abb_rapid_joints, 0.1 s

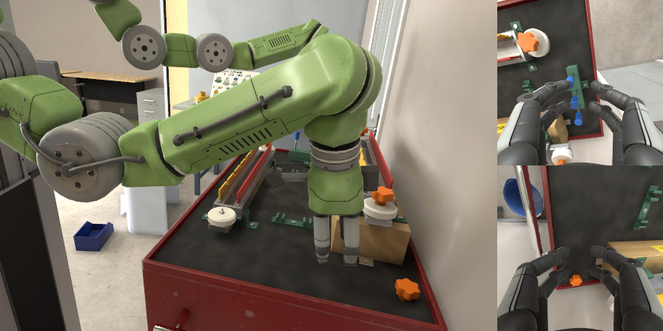R joints 3 10 34 74 140 137 47, 587 -173 1039, 18 19 -97, 11 97 21, 30, tips 18 -23 147, 18 23 147, -18 23 147, -18 -23 147. L joints 23 32 44 31 128 137 -9, 599 420 1088, 0 -1 -100, 40 92 -1, 30, tips 19 23 146, 18 -23 146, -18 -23 146, -18 23 147. Torso joints 847. Base. Camera 465 -571 1315, -3 93 -37, 100 5 5
T_ROB_R: MoveAbsJ [2.9,10.3,33.6,74.3,139.8,137.5,46.9], vmax, fine, tool0;
T_ROB_R: g_MoveTo 30.1;
T_ROB_R: Set_thumb [18.1,-23.1,146.7];
T_ROB_R: Set_index [18.4,23.0,146.8];
T_ROB_R: Set_middle [-18.4,23.0,146.8];
T_ROB_R: Set_ring [-18.4,-22.9,146.8];
T_ROB_L: MoveAbsJ [23.4,31.6,44.5,31.4,128.4,137.3,-8.9], vmax, fine, tool0;
T_ROB_L: g_MoveTo 29.7;
T_ROB_L: Set_thumb [18.7,23.0,146.0];
T_ROB_L: Set_index [18.4,-22.8,146.4];
T_ROB_L: Set_middle [-18.4,-23.3,146.2];
T_ROB_L: Set_ring [-18.4,23.1,146.7];
Set_torso [846.6];
Set_base [0.0,0.0,0.0];

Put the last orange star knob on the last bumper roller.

T_ROB_R: MoveAbsJ [4.2,14.4,29.4,73.4,143.0,132.7,58.1], vmax, fine, tool0;
T_ROB_R: Set_thumb [18.1,-23.5,147.1];
T_ROB_R: Set_index [18.4,22.7,146.9];
T_ROB_R: Set_middle [-18.4,22.6,146.9];
T_ROB_R: Set_ring [-18.4,-22.6,146.9];
T_ROB_L: g_MoveTo 29.5;
T_ROB_L: Set_thumb [18.8,23.0,146.0];
T_ROB_L: Set_index [18.4,-22.9,146.3];
T_ROB_L: Set_middle [-18.4,-23.4,146.2];
T_ROB_L: Set_ring [-18.4,23.3,146.6];
Set_base [0.0,-0.1,0.0];
